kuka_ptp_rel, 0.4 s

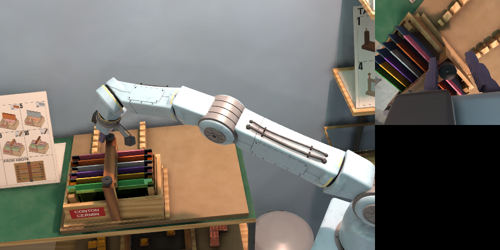R joints -6 67 -14 36 -3 65 -22, 845 32 198, 38 1 -92, 2 -100 0, 44. Torso joints 588. Base. Camera 40 873 1218, 39 -64 -66, -88 -46 -7

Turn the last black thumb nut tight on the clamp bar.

PTP_REL {A1 1.49, A2 3.39, A3 -0.34, A4 -7.48, A5 -1.17, A6 4.86, A7 -1.48}
